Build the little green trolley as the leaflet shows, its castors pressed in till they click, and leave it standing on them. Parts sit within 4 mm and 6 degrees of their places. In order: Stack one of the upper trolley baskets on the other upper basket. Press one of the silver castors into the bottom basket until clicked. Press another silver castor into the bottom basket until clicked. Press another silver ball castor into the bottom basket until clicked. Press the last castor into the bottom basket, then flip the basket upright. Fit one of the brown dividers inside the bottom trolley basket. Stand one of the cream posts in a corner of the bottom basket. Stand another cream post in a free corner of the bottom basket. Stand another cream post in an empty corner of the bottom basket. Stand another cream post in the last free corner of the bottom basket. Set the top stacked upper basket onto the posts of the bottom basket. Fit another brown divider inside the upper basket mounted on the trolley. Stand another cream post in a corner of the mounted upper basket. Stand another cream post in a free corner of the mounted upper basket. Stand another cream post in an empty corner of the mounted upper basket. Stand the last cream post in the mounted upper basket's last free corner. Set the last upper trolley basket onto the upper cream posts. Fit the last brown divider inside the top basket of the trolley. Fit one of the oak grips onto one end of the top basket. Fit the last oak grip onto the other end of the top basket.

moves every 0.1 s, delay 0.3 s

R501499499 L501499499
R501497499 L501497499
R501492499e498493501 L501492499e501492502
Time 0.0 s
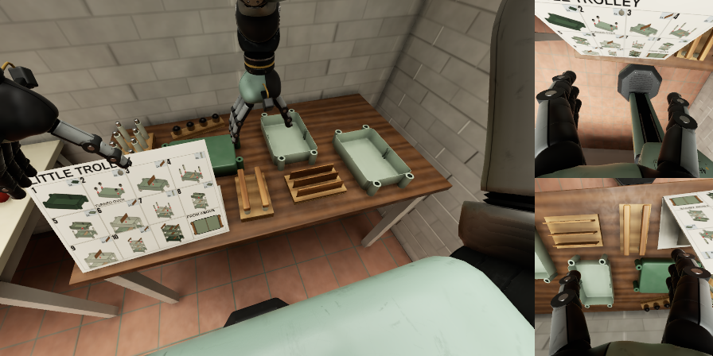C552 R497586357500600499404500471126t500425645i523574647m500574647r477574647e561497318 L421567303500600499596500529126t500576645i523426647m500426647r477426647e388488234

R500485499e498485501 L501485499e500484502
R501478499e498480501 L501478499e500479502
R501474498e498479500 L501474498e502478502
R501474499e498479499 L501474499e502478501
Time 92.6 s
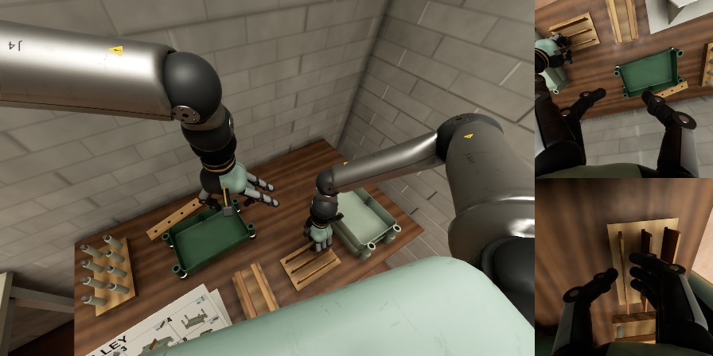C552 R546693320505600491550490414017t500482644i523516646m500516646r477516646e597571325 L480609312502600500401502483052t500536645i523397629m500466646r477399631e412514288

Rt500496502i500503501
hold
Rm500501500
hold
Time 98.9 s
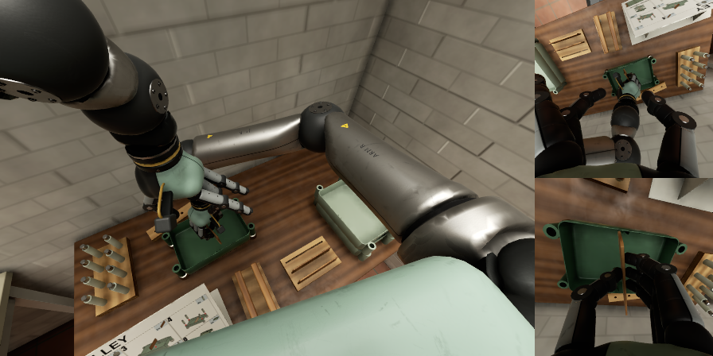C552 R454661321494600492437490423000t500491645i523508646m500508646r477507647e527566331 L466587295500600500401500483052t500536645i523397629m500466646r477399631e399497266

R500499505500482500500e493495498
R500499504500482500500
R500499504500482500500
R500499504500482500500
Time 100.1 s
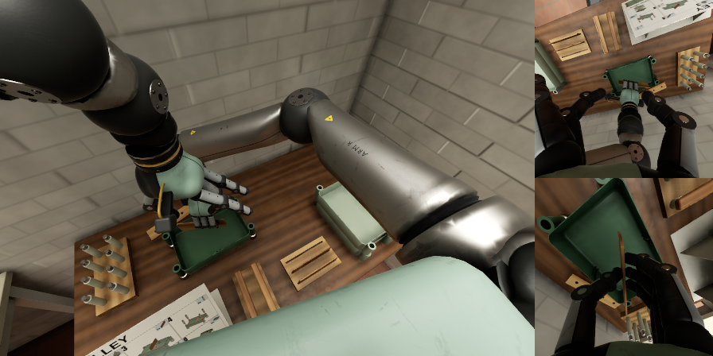C552 R453662328501600491514491401000t500491645i523508646m500508646r477507647e518558328 L466587295500600500401500483052t500536645i523397629m500466646r477399631e399497266

R501526500500499500500
R501528499
R501526499
R501523500
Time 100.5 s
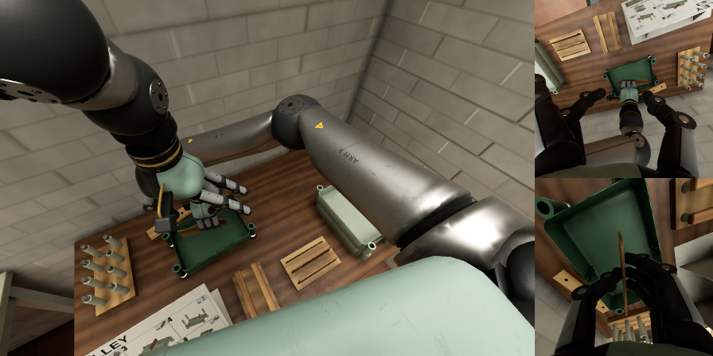C552 R453671329503600491526491404000t500491645i523508646m500508646r477507647e515564325 L466587295500600500401500483052t500536645i523397629m500466646r477399631e399497266

R501519500
R501517499
R501517499
R501517499
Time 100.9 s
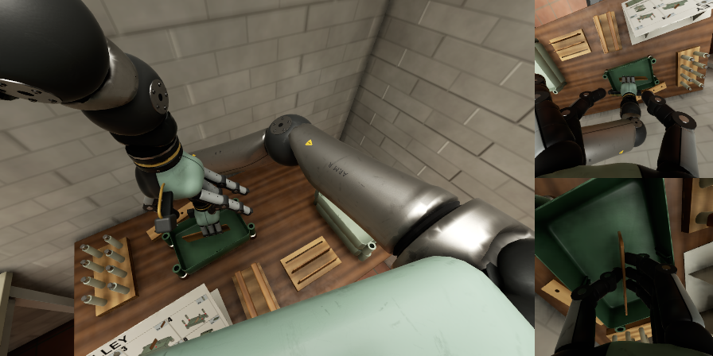C552 R453683329503600491526490404000t500491645i523508647m500508646r477507646e512571322 L466587295500600500401500483052t500536645i523397629m500466646r477399631e399497266

R501518499
R501519499
R501514499
hold
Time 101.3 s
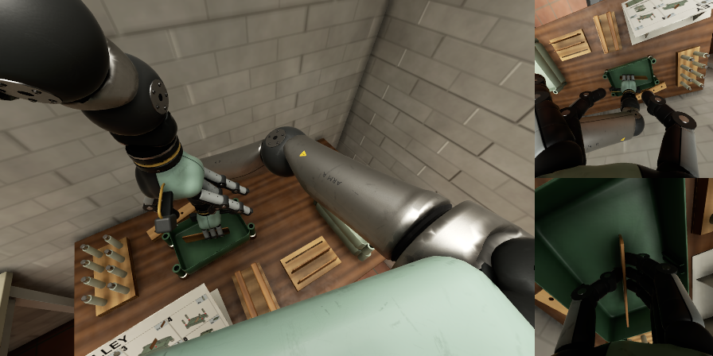C552 R453690329503600491526491404000t500491644i523508646m500508646r477507646e510576320 L466587295500600500401500483052t500536645i523397629m500466646r477399631e399497267

hold
R502502499
hold
Rt500506498i500496498m500497499r500497499
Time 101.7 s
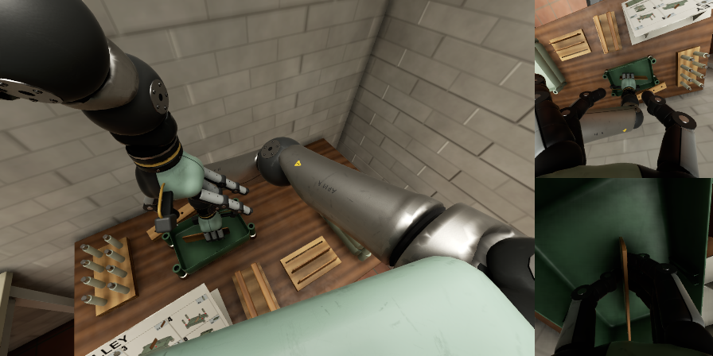C552 R452693329503600491526491404000t500491644i523508646m500508646r477507646e509578318 L466587295500600500401500483052t500536645i523397629m500466646r477399631e399497267

Rt500499500i500499500m500499500r500499500
Ri500501500m500501500r500501500
hold
Rt500499500i500501500m500501500r500501500
Ri500501500m500501500r500501500
Rt500494500i500505500m500506500r500505500
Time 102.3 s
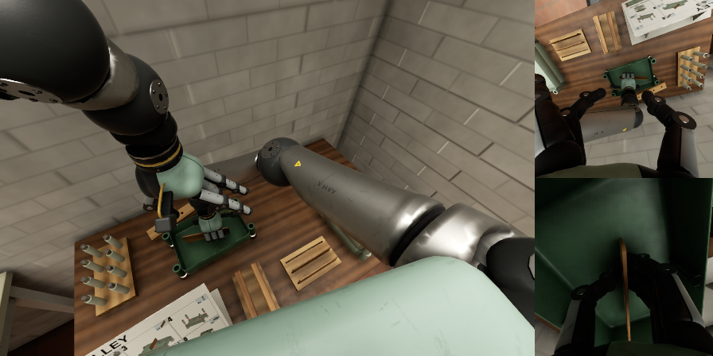C552 R453693329503600491526491404001t500489645i523509647m500509647r477508647e509578318 L466587295500600500401500483052t500536645i523397629m500466646r477399631e399497266

Rt500493501m500505500r500506500
Rt500492501
Rt500493501r500502500
Rt500493501
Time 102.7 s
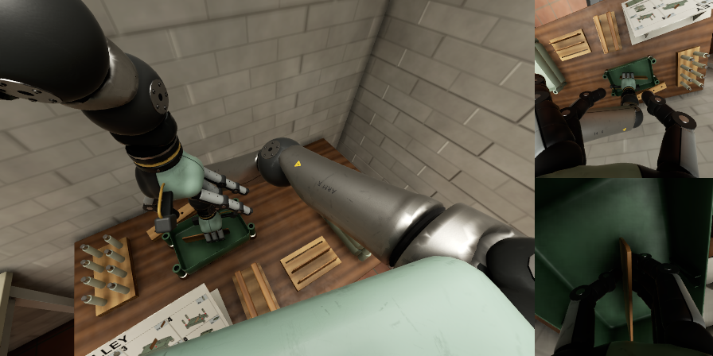C552 R453694329503600491526491404006t500488644i523512647m500512647r477511647e509578318 L466587295500600500401500483052t500536645i523397629m500466646r477399631e399497266

Rt500494501
hold
hold
Rt500500501
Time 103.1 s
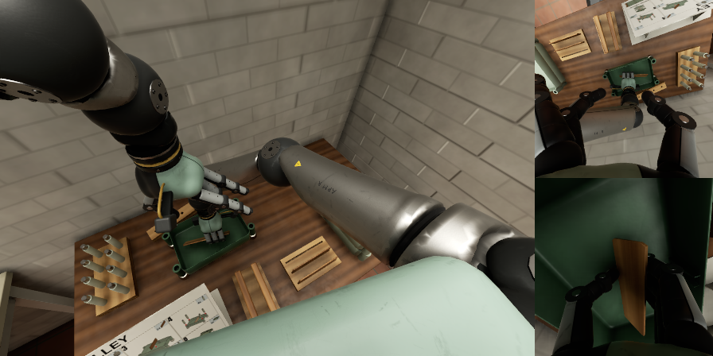C552 R453693329503600491526491404013t500483644i523514647m500514647r477514647e509578318 L466587295500600500401500483052t500536645i523397629m500466646r477399631e399497267

Rt500502500i500498499m500498499r500498499
R501497500t500507498i500495498m500495498r500495498
R502493499t500511496i500494498m500494498r500494498
R501489499t500509496
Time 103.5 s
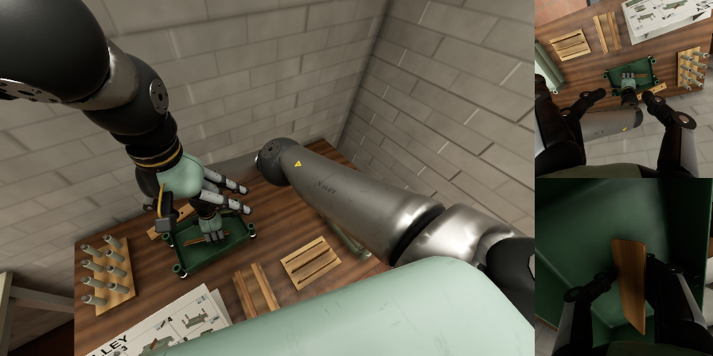C552 R453693329503600491526491404014t500483644i523514647m500514647r477514647e509578318 L466587295500600500401500483052t500536645i523397629m500466646r477399631e399497267

R501487499t500504499i500499500m500499500r500499500
R501487499t500499501i500498500m500498500r500498500
R501488499t500497502i500499500m500499500r500499500
R501490499
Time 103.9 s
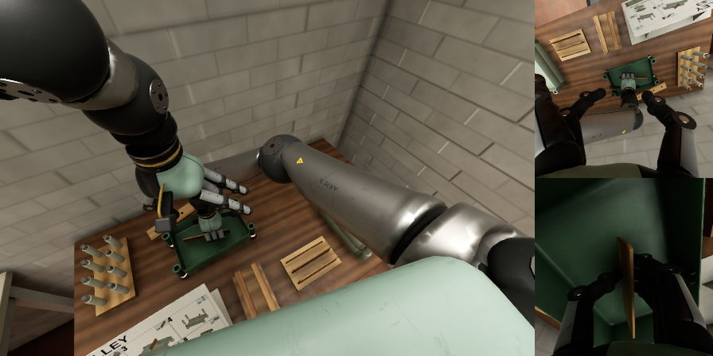C552 R453690329503600491526491404001t500491641i523510645m500510645r477510645e511576320 L466587295500600500401500483052t500536645i523397629m500466646r477399631e399497266

Rt500498501i500500501
Rt500498501i500504501m500504501r500504501
Rt500498501
Rt500497502i500504501m500505501r500504501
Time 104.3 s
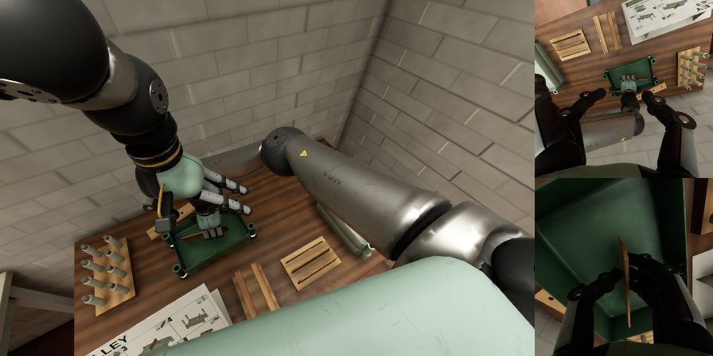C552 R453686329503600491526491404003t500488643i523509645m500509646r477509645e511573321 L466587295500600500401500483052t500536645i523397629m500466646r477399631e399497266

Rt500497501r500503500
Ri500502500r500502500
Rt500503500i500497500m500496500r500497500
R501500500t500505500i500495500m500495500
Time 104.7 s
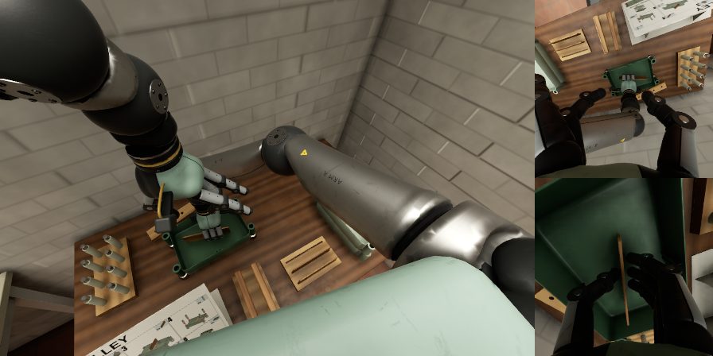C552 R453686329503600491526491404011t500485645i523513647m500514647r477514646e511573321 L466587295500600500401500483052t500536645i523397629m500466646r477399631e399497266

Rm500495500r500496500
R502500499t500505500i500495500m500495500r500495500
Rt500505500i500495500m500495500
Rt500499500i500495500m500495500r500495500
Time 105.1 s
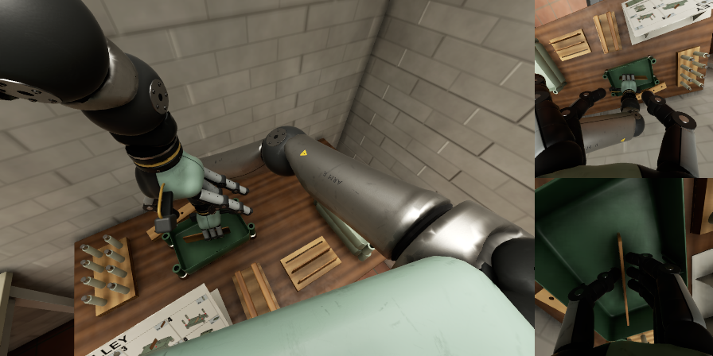C552 R453687329503600491526491404004t500488645i523510647m500510647r477511646e511573321 L466587295500600500401500483052t500536645i523397629m500466646r477399631e399497266

Rt500502499i500498499m500498499r500499500
R501500499t500508497i500497498m500497498r500498499
Rt500514494i500496497m500496497r500496498
Rt500514493i500494497m500494497r500495497
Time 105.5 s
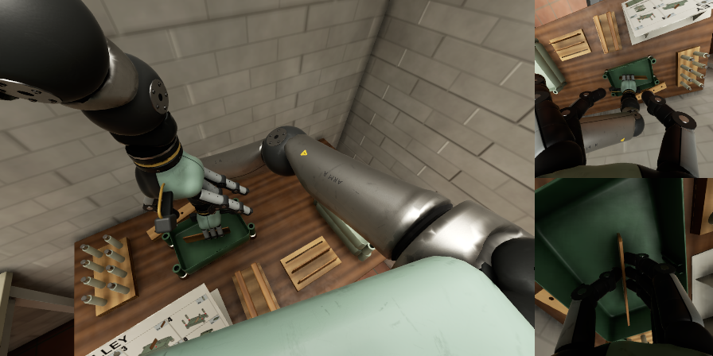C552 R453687329503600491526491404001t500488646i523507647m500507647r477507647e511573321 L466587295500600500401500483052t500536645i523397629m500466646r477399631e399497266

Rt500513494i500493497m500493497r500494497
Ri500492497
R501497499m500492497e498496499
R501493499
R501493500
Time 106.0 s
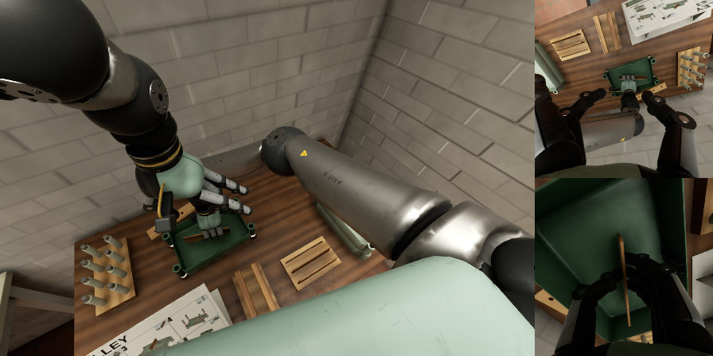C552 R453687329503600491526491404000t500491645i523508647m500508647r477508646e511574321 L466587295500600500401500483052t500536645i523397629m500466646r477399631e399497266

hold
R501498500
hold
hold
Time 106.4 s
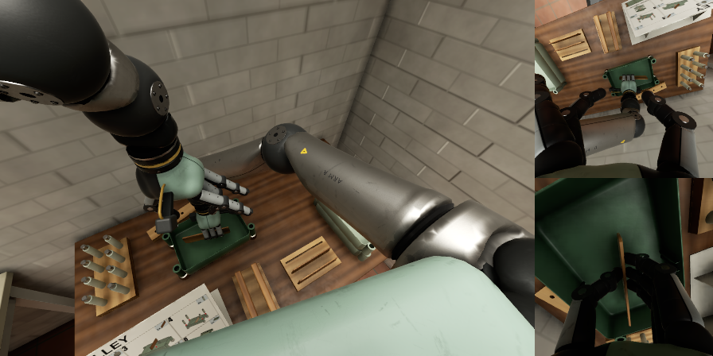C552 R453685329503600491526491404000t500491645i523507647m500508647r477508646e511572321 L466588295500600500401500483052t500536645i523397629m500466646r477399631e399497267

R501488499 L501508499
R502476499500501500500 L501518499
R502467498500507500500 L501526499
R502466496500515500500 L500529499
R501473493500521501500 L500527498
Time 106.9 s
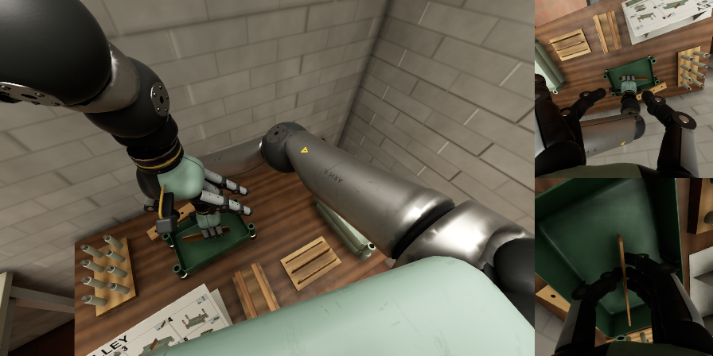C552 R453682329503600491526491404000t500491645i523507647m500507647r477508646e513569323 L466590295500600500401500483052t500536645i523397629m500466646r477399631e399499269

R501486492500525501500 L501519498
R501493492499527500500 L501510498e501504504
R502496492499527500500 L501503499
R502496492500527500500
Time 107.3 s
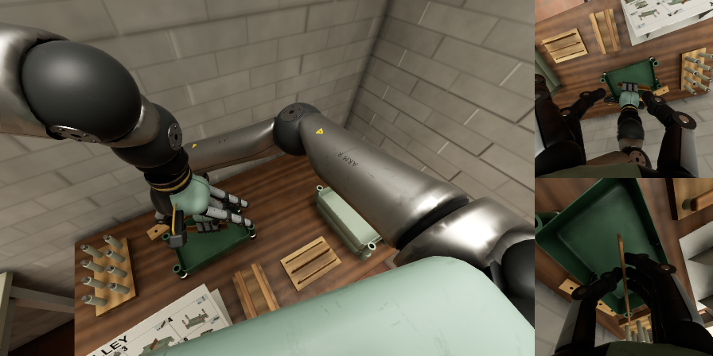C552 R453670327500600491502491400000t500491645i523507647m500507647r477508646e519565327 L466602295500600500401500483052t500536645i523397629m500466646r477399631e399505274

R501496492500528500500
R501497492500528500500
R501497492500527501500e508506502
R501496493500526501500
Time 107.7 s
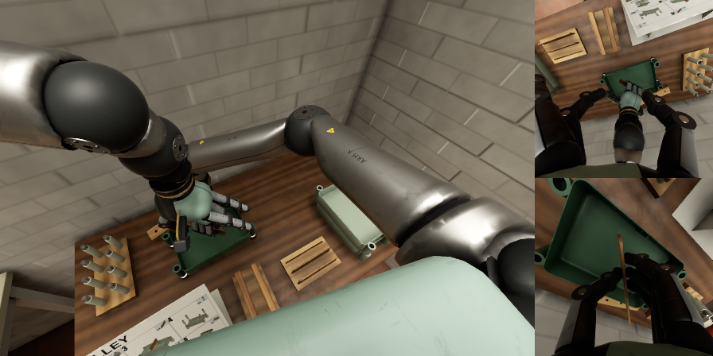C552 R453668324497600492461491408000t500491645i523507647m500507647r477508646e524568329 L466604295500600500401500483052t500536645i523397629m500466646r477399631e399505274

R501496493500525500500
R501497494500520500500
R501498495500515501500
hold
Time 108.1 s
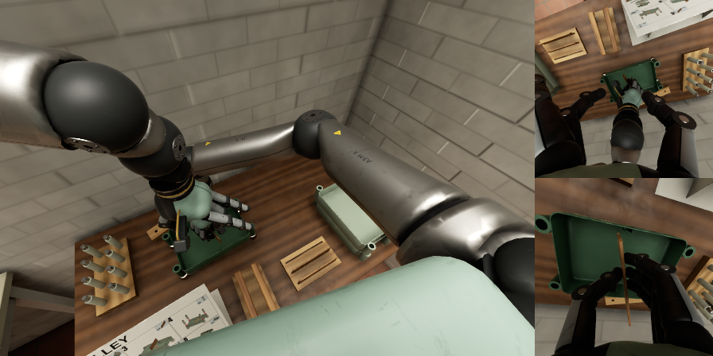C552 R453667321493600494425491434000t500491645i523507647m500507647r477508646e527571329 L466604295500600500401500483052t500536645i523397629m500466646r477399631e399505274

R501499498500502500500
hold
hold
R500505502501501502500
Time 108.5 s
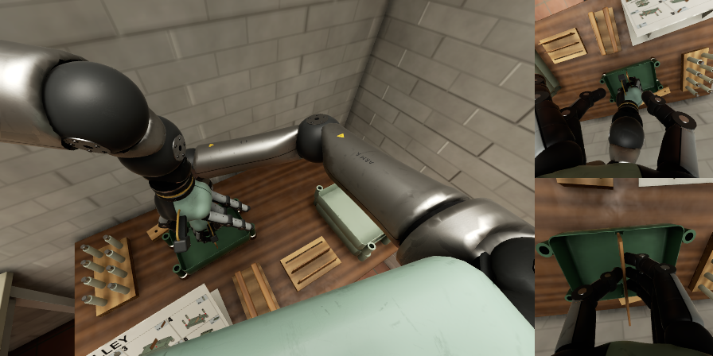C552 R453667320492600495417491445000t500491645i523507647m500507647r477508646e528573330 L466604295500600500401500483052t500536645i523397629m500466646r477399631e399505274

R499511503502502504500
R499513502
R500511500
R501509499
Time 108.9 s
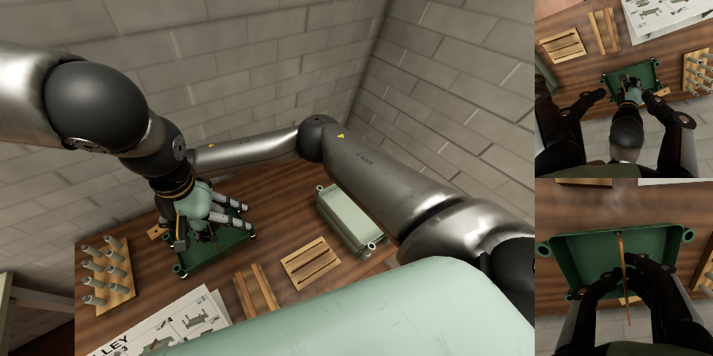C552 R453669320490599496416490446000t500491645i523507647m500507647r477508646e529575330 L466604295500600500401500483052t500536645i523397629m500466646r477399631e400505274

R501508499
R502505498
R502503496
R501504499497500498500
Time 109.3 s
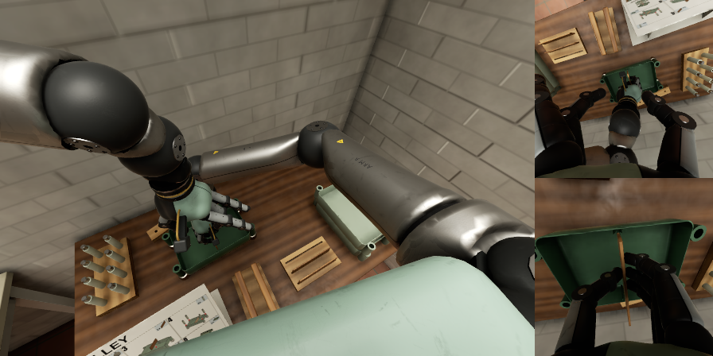C552 R452674321489599497416489447000t500491645i523507647m500507647r477508646e529577329 L466604295500600500401500483052t500536645i523397629m500466646r477399631e399505274

R500505501494500496500
R499508501
R500512500
R501516499500500500500
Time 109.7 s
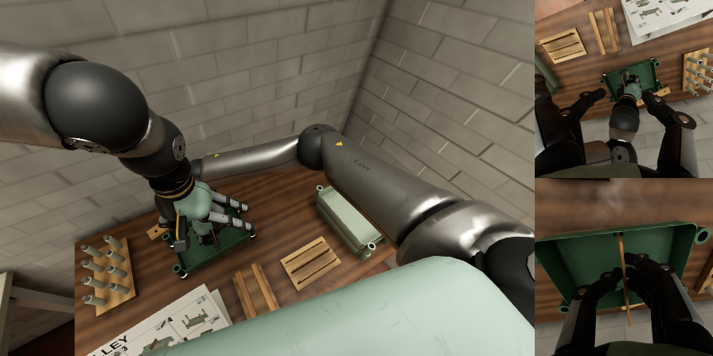C552 R453676320491599494416489447000t500491645i523507647m500507647r477508646e527578328 L466604295500600500401500483052t500536645i523397629m500466646r477399631e399505274

R500519499
R501518500
R501513500
R501506499
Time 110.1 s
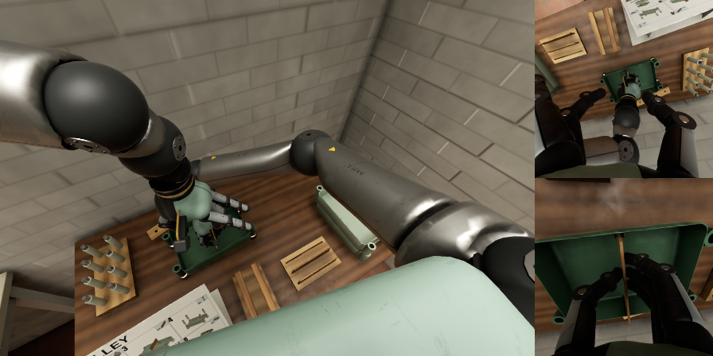C552 R452682320492599492416489447000t500491645i523507647m500507647r477508646e525582325 L466604295500600500401500483052t500536645i523397629m500466646r477399631e399505274

R501501499
hold
hold
Rt500506498i500497499m500496499r500496499 L491506501t500497500m500503500r500498498
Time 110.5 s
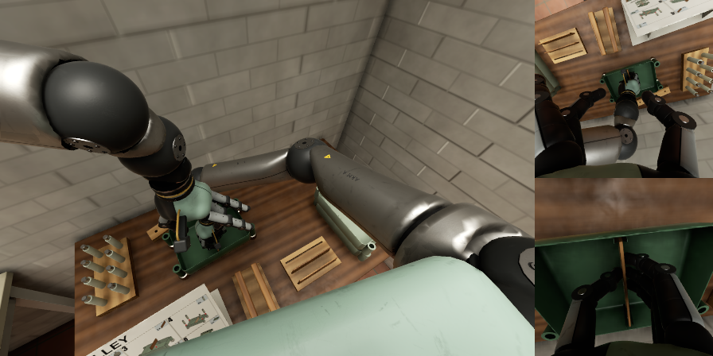C552 R452687321492599492416489447000t500491645i523507647m500507647r477508646e524584324 L466604295500600500401500483052t500536645i523397629m500466646r477399631e399505274

R500498500t500501500i500499500m500499500r500499500 L479513504500501500500t500495500m500504500
Rt500499500i500501500m500501500r500501500 L469520506m500504500
R500498499 L461525508500502500500t500495500m500504500
Rt500499499i500501499m500501499r500501499 L457527509t500499500m500501500
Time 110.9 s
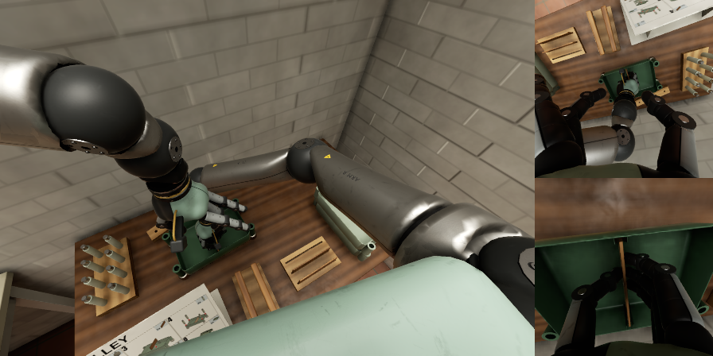C552 R452687321492599492416489447000t500490645i523508647m500508647r477508647e524584324 L461607296500600500401500484048t500534645i523397629m500468646r477400631e396508273

Ri500501499m500501499r500502499 L458527508501502500500t500495499i500502502m500508499r500499499e474518484
Rt500495500i500505500m500505500r500505500 L458528508501502501500t500498500i500500501m500502500r500497498e477519485
R502497499t500491499i500509500m500508500r500508500 L458527509501502501500t500496500m500504500r500498498e478521486
R502488500t500489500i500511500m500511500r500511500 L458527509500502501500t500492499i500503502m500511498r500501500e480521487
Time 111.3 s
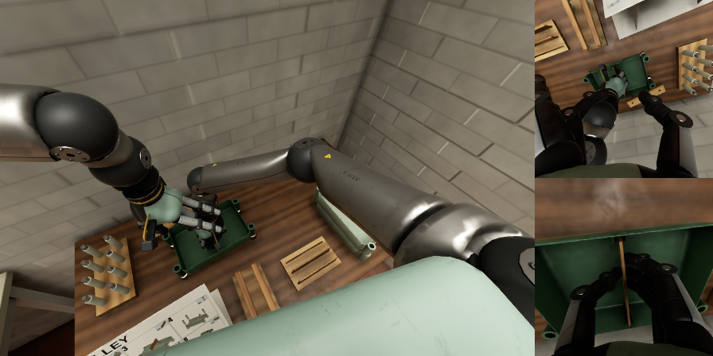C552 R452687320492599492416489447003t500488645i523509646m500509646r477510646e525584324 L444619300501600500401501487041t500530645i523398629m500472646r477400632e384516267

R503478500i500509500m500509500r500508500 L457527509500502501500t500500501i500499499m500499501r500498498e481521486
R509470499e509482510 L458527509501502500500i500497497m500496501e484520485
R517465499501500499500 L457528509501502500500i500496496e483528486
R529472497502500498500 L459526509501502501500t500502500i500496496
